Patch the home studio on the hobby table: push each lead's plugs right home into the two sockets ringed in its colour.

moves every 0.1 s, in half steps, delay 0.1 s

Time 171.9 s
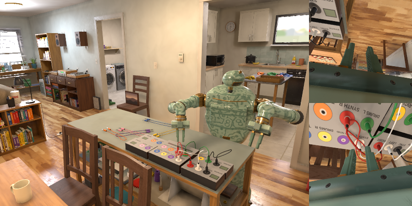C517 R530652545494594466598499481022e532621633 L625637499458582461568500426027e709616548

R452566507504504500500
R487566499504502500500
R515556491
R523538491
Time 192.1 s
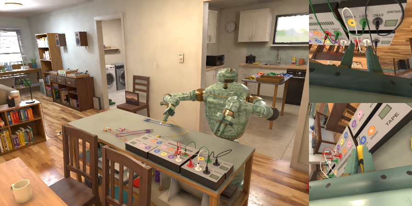C517 R513647626457552426462564567012e528632738 L589637540450582473547500412027e683616567

R551424443471500474500
R550424444471502474500
R548424445470502476500 L500498504500500500540
R545422446470500476500 L498500522500500500540
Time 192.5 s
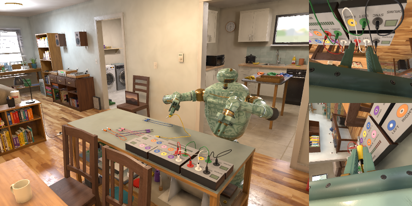C517 R524631613466542416477583551012e527631726 L589637540450582473547500412027e683616567

R545424448471500474500 L493504543500500500540
R543422452471500474500 L487506568500500500528
R540422452470500476500 L484510587
R537420457470500476500 L481510595
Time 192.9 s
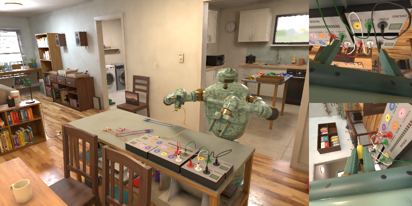C517 R534614601472529409494595532012e527630713 L587638549450582473547499412094e683615567

R535420461471502474500 L480510597
R532418466471502474500 L480510597
R527418470471502474500 L482512598
R520418477471500474500 L483510596
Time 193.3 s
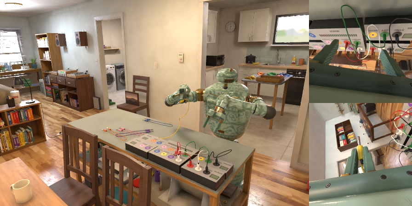C517 R541597592475514404513599511012e530629700 L583640569450582473547499412094e678614568

R515416484470500476500 L481510595
R510408492470502476500 L480510597
R503406499471502474500 L483510596
R501406503474500478500 L484510595
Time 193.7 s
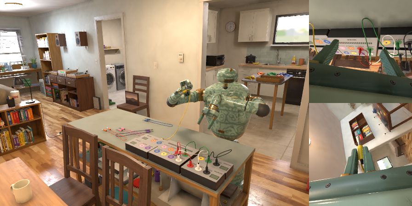C517 R544578587475497403531594489012e534627691 L578643590450582473547499412094e668610571

R502410504477500480500 L480510597502500501500
R501422503482500484500 L481510595
R501432503484502487500 L483510589
R501444503487502491500 L489508569
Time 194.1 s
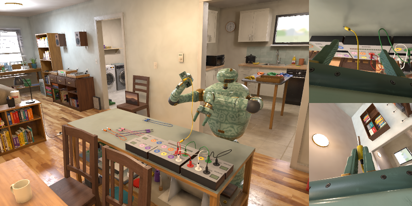C517 R544560587474485405545585474012e537621684 L574645611450582473548500412094e656605578

R501458503490500493500 L492504545
R502472501493500496500 L498502522
R502484501
R502492501
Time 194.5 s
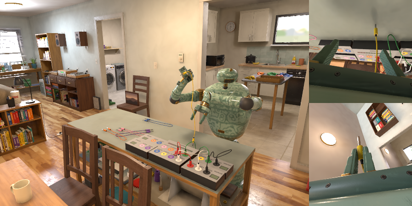C517 R544550588472479406550580467012e539617681 L572647622450582473548500412094e649603584

R502496501500500500500 L500498500499500502500
hold
hold
hold
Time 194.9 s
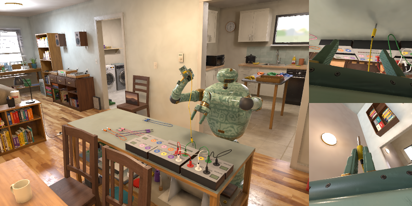C517 R544549587472479406550580467012e540617681 L572647622449582473547500412094e649603584

hold
hold
hold
hold
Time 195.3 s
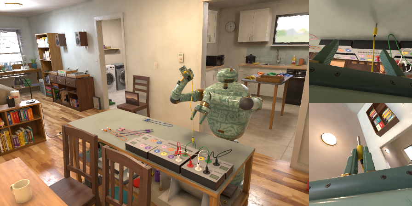C517 R544549587472479406550580467012e540617681 L572647622449582473547500412094e649603584

hold
hold
hold
hold
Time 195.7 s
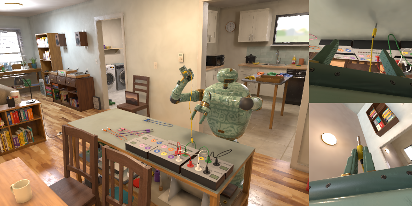C517 R544549587472479406550580467012e540617681 L572647621449582473547500412094e649603584

hold
hold
hold
hold
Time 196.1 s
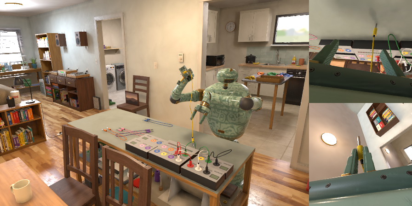C517 R544549587472479406550580467012e540617681 L572647621449582473547500412094e649603584

hold
L501502498500500500460
L501516491498500496460
L500532481494500491463
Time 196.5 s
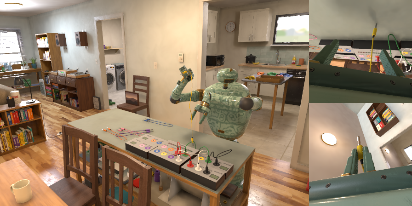C517 R544549587472479406550580467012e540617681 L572647621449582473547500412079e649603583

L498548470492500490500
L496560462494500491500
L494566458494500491500
L491564459494502491500
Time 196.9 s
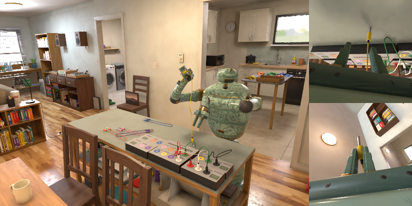C517 R544549588472479406550580467012e540617681 L571657615455584469547493412042e648609582

R501498503 L483560460494502494500
L477556459496500495500
L472548463
L470536469498500499500
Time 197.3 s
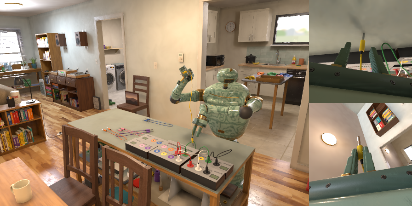C517 R544549588472479406550580467012e540617681 L567671606460585466546487412042e647618582

L475522479
L483510489
L492502495
hold
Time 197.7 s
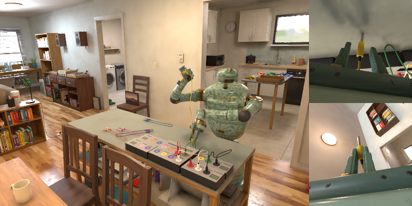C517 R544549588472479406550580467012e540617681 L562677600461585466546486412042e646623583

hold
hold
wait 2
L499498502
hold
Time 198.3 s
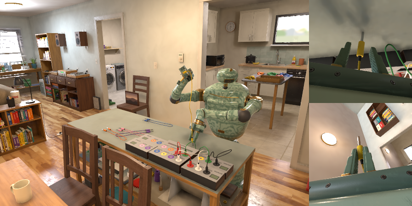C517 R544549588472479406550580467012e540617681 L562677600460585466546486412042e646624583

hold
hold
hold
hold
L502496504
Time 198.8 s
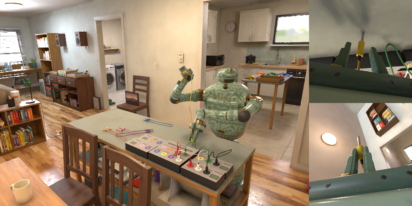C517 R544549588472479406550580467012e540617681 L561677600460585466546486412042e645624583

L505494503498500499460
L503496502498500499460
L502498501500500500460
L502498501500500500487
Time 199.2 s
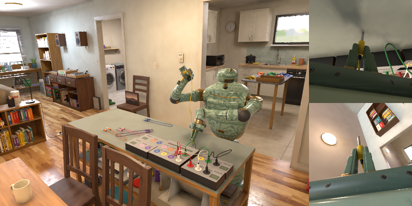C517 R544549588472479406550580467012e540617681 L562676601461585465546485412013e645623583

hold
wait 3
R500500504501500498500 L500496500
R490512512503504492500 L502478497
R475526524504508486500e489512517 L508458491502500501500
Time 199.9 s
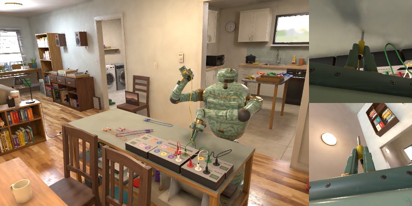C517 R544549588472480406550580467012e540617681 L562676601461585465546486412012e645623583

R463544535507512478500e484522525 L520438477502502504500
R456560543508516472500 L529426462504504505500
R457568544510518470500 L537426450504502505500
R460570543511518469500 L540430445504502505500
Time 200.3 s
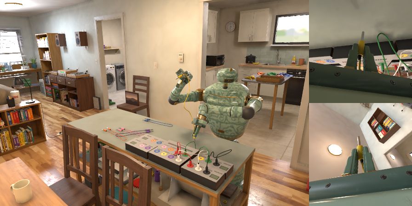C517 R537559595461489408559573466012e537622686 L566664596458585467545488411012e652617579

R463570543511518469500 L542436442503502502500
R464572541512518467500 L546438439503502502500
R467574540512518467500 L546442439502502504500
R469572540511518469500 L547442438504502505500
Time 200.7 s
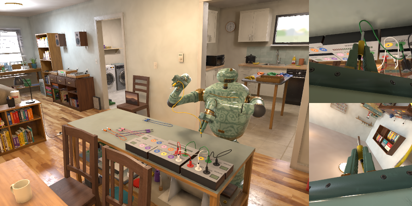C517 R528574604449506414570561462012e534629690 L575650583455584470544492410012e666611572

R472572539511518469500 L547446435504502505500
R473572538511518469500 L547448435502504504500
R476572537511518469500 L548448436502504504500
R479570536511518469500 L546452439504502505500
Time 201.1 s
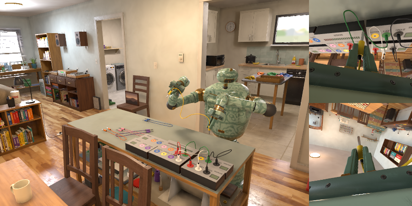C517 R522590613441524423577546456012e533635694 L585638569451583474542496409012e681610568

R480566535511518469500 L535464453504502505500
R480568535512518467500 L522476469502502504500
R481566533510518466500 L510488485502502501500
R484564532509518468500
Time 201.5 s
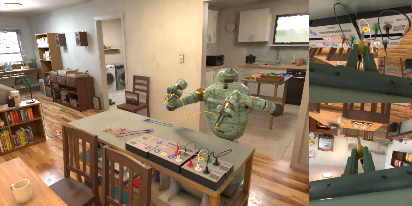C517 R517606620440544433580531448012e533639698 L593630558447582477540500408012e689609567

R485558531511516469500
R488556530511516469500
R492552528511518469500
R494548524511518469500
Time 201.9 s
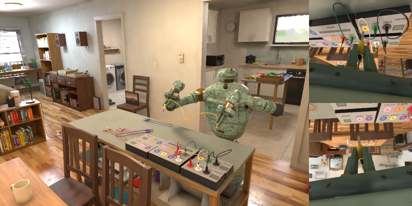C517 R514619627444562445578516439011e531640703 L593630558447582478539500408012e690609567

R494540520511516469500 L502498501
R496532517510516470500
R500518512507512478500e490468515
R503506507503508485500e491470513
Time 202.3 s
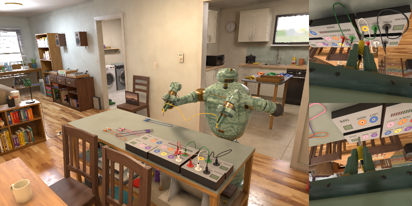C517 R512629632454578457571504430012e529636707 L593629558448582478539500408012e690609567

R502502504501504491500
hold
R502498501
hold
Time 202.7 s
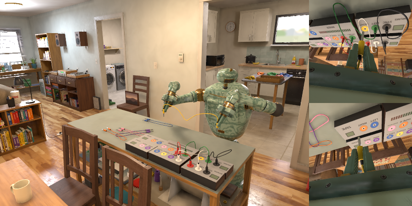C517 R512630633458581460569500427013e528632709 L593629558448582478539500408012e690609567

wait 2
B502499506
B506499516
B510498526
B514497535
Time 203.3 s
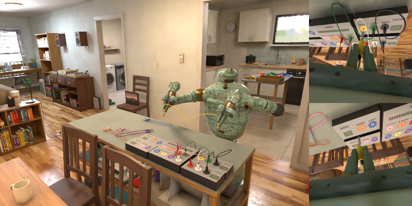C517 R513629629459581459570500429013e527632706 L596629556448582476541500409012e692609567

B516496541
B517496544
B517496544
B516497541
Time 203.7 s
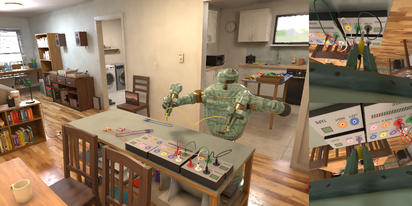C517 R518630607464581455578500438013e523632685 L608630544451582471552500414012e703609566

B513497535
B510498526
B506499516
hold
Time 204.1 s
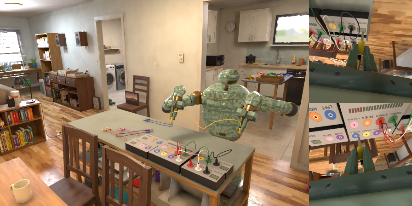C517 R524630587469581451584500446013e521632666 L621630535454582466560500420012e713609567

hold
hold
hold
hold
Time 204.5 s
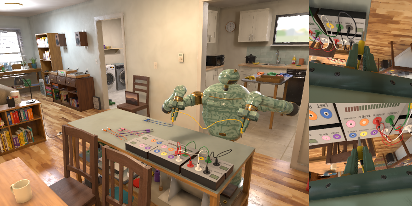C517 R525630586469581451585500447013e521632664 L623629534455582465561500421012e714609567

R492496483 L478498508
R480494461 L452498515
R467494436 L427500517
R459494419 L408500521
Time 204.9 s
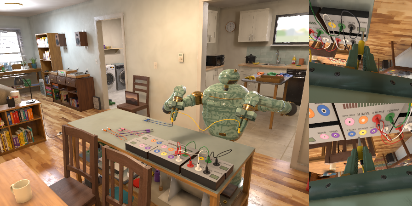C517 R523629582470582451585500447013e523632660 L618629535455582465561500421012e709609567

R458494411 L400500526
R459498412 L397500526
R461510417499502502500 L397500526
R464528427 L397502526
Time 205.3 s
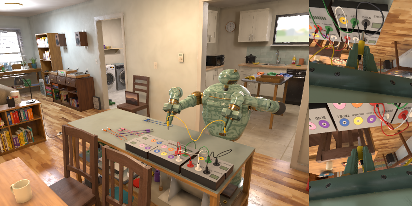C517 R514629563470582452585500447013e533629646 L597630540455583466561500421012e689606567

R475556450 L397504526
R486582474 L398506525
R488594485 L403516521497500501500
R490590489500500500500 L413530513
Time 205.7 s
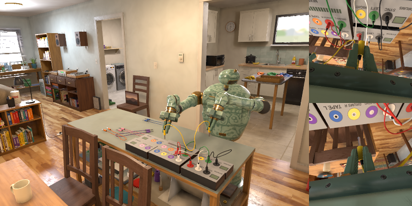C517 R509641552469582452584500447013e538630641 L574631545456583466561500421012e668606573

R494568491 L449556493
R499544494 L487582475
R502520497 L507594464
L508592465e509548489
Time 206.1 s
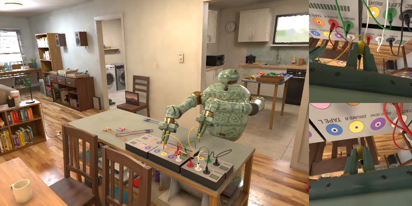C517 R507656550469582452585500447013e538637643 L562644544456583465562500421012e656612578

L505572477
L504546486
L503520492
hold
